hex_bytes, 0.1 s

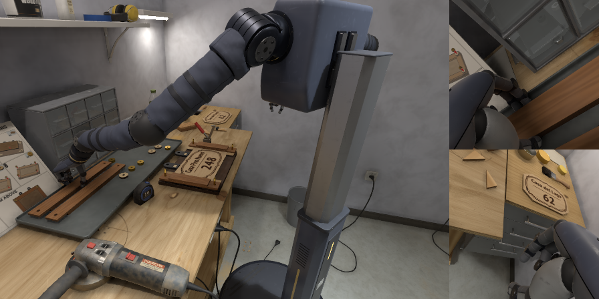R 309 423 1370, 0 100 0, -79 0 61, 18, tips 15 24 125, 15 69 126, 6 44 74, -9 40 66, -21 39 60. L -529 546 772, 0 100 0, 97 0 -24, 38, tips 15 -20 124, 24 -73 125, 7 -73 125, -10 -40 60, -21 -40 55. Base. Camera 586, 2 45 90, 100 -4 0

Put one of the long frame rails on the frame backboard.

800800800800800800D0E8008008008008008008008008008008008008008008007FF7FF7E6800800800C218008008008008008008008008008017FA7EF7F97F67EC800800800
